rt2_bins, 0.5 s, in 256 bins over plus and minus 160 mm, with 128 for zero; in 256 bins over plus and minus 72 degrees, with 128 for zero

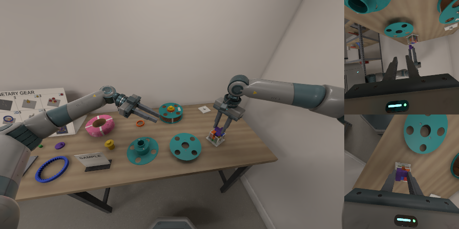R 564 -260 128, 0 2 -100, 80 60 1, 39. L 567 82 207, -24 -90 -37, 97 -26 -1, 30. Base. Head 0 41. Camera 140 0 606, 75 0 -66, 0 -100 0

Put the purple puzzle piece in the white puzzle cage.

0 128 128 126 128 128 128 190 128 128 128 128 128 128 196 128 128 128 128 128
